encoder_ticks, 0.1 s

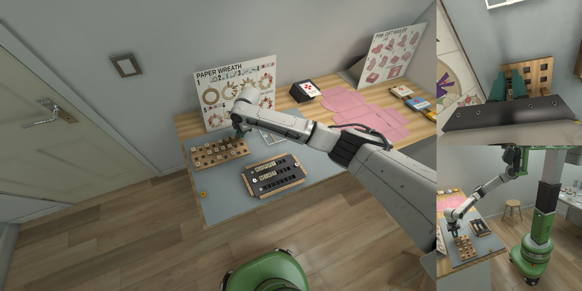R joints 52 54 -98 89 54 -84 -48, 847 -69 60, 0 -1 -100, -100 0 0, 17. Torso joints 586. Base. Head -20 61. Camera 504 172 669, 46 -17 -87, -34 -94 0
2642,2663,937,3061,2660,1096,1497,17,586,0,0,2048,1819,2741

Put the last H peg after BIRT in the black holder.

2663,2680,949,3120,2675,1054,1514,10,587,0,0,2048,1821,2741
